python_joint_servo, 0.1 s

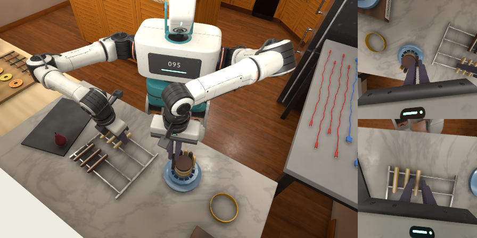R joints 95 45 -85 109 -72 96 -87, 382 -163 915, -19 10 -98, 46 89 0, 27. L joints 129 14 -117 82 -50 83 55, 474 58 1014, 0 0 -100, -2 -100 0, 9. Torso joints 287. Base. Camera 812 98 1618, -63 -6 -77, -15 99 5
right.servo_j([1.652, 0.788, -1.489, 1.900, -1.259, 1.677, -1.517])
right.gripper.move(0.027)
left.servo_j([2.254, 0.241, -2.040, 1.424, -0.873, 1.442, 0.955])
left.gripper.move(0.009)
torso.move(0.287)
base.move(0.000, 0.000, 0.000)

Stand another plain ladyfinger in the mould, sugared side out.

right.servo_j([1.635, 0.794, -1.496, 1.915, -1.276, 1.659, -1.513])
left.servo_j([2.247, 0.245, -2.044, 1.436, -0.880, 1.430, 0.959])
left.gripper.move(0.007)
